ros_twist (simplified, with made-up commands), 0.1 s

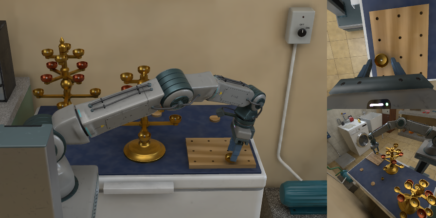R 345 -582 61, 0 21 -98, 100 -2 0, 55. Base. Camera -1047 -278 1019, 87 -4 -49, -4 -100 1

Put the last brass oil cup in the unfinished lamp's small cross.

twist: {linear: {x: 0.002, y: 0.018, z: -0.039}, angular: {x: 0.00, y: 0.00, z: 0.00}}
gripper: {position: 0.055}
cmd_vel: {linear: {x: 0.000, y: 0.000}, angular: {z: 0.00}}
